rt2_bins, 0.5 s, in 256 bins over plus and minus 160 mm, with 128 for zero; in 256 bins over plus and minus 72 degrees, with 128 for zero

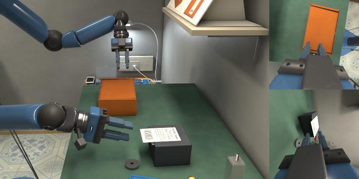R 561 -389 94, 96 -10 -28, 27 -4 96, 30. L 634 76 144, -5 -53 -85, -99 15 -3, 28. Base. Camera 420 -1098 542, 21 90 -40, 98 -22 1

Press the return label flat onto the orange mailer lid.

0 154 125 121 128 128 128 173 128 128 128 128 128 128 178 128 128 128
